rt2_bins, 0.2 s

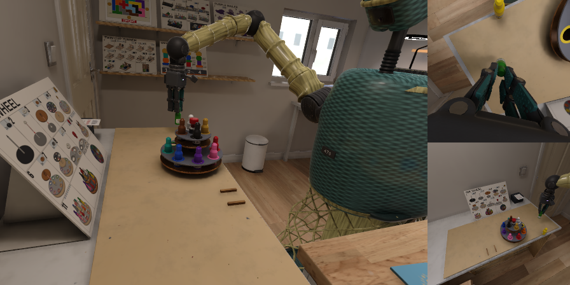R 665 -405 1024, 0 -1 -100, 65 76 -1, 16. Camera 883 577 1282, -36 -86 -38, -93 35 9

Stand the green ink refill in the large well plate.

0 139 162 135 128 128 128 235
